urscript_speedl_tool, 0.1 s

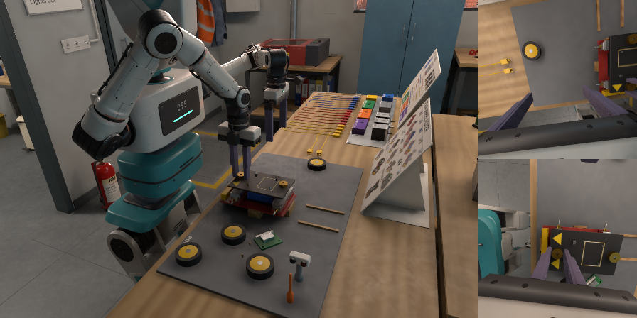R -21 544 950, 0 100 0, 86 0 -51, 30. L 113 482 1147, 0 100 0, -44 0 -90, 128. Base. Camera 658, -2 46 89, 100 5 0

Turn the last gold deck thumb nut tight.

speedl(in_tool([0.000, 0.000, 0.000, -0.01, 0.00, -0.15]), a=5) # right
rq_move(173) # right
speedl(in_tool([0.000, 0.000, 0.000, 0.00, 0.00, 0.00]), a=5) # left
rq_move(0) # left
set_base([0.000, 0.000, 0.00])
